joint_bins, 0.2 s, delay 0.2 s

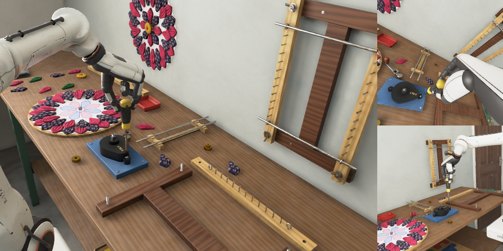R joints -41 -18 110 -55 77 41, 463 224 1043, 4 3 -100, 97 -22 4, 12, tips 24 43 176, 22 89 178, 9 64 89, -14 62 79, -31 59 72. Torso joints 335. Base. Camera -7 -596 1524, 58 64 -50, 76 -64 5

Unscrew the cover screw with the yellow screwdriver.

123 155 101 98 192 155 0 128 128 128 128 128 128 128 128 128 128 128 128 128 128 128 128 128 128 128
